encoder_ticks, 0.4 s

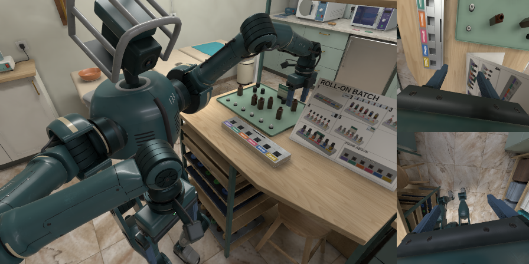R joints 113 53 -91 120 -70 98 -112, 366 -200 232, 0 0 -100, 0 -100 0, 110. L joints 134 4 115 94 43 68 78, 349 541 211, 0 -1 -100, 41 91 -1, 68. Torso joints 439. Base. Camera 580 -348 685, -53 60 -60, 77 64 -4
3331,2656,1010,3409,1256,3163,768,110,3574,2097,3351,3114,2538,2817,2937,68,439,0,0,2048

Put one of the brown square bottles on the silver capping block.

3331,2654,1010,3408,1256,3163,769,110,3673,2269,3321,3101,2414,2737,2546,42,439,0,0,2048
